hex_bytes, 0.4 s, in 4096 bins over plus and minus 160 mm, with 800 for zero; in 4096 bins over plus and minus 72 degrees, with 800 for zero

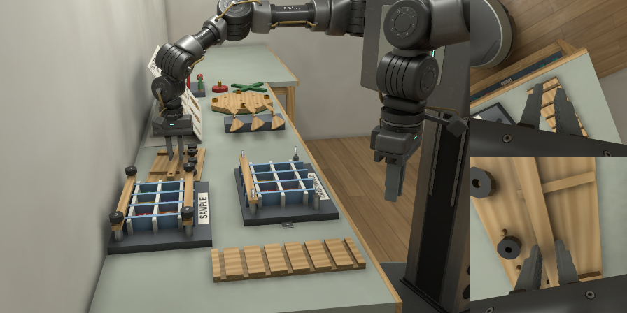R -194 513 1237, 1 100 0, -100 1 0, 19. L 268 382 722, 0 100 0, -58 0 -81, 17. Base. Camera 1304, -1 39 92, 100 4 0

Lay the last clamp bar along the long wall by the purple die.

81E7CA621800800800EB6800800800800800800D81800800800
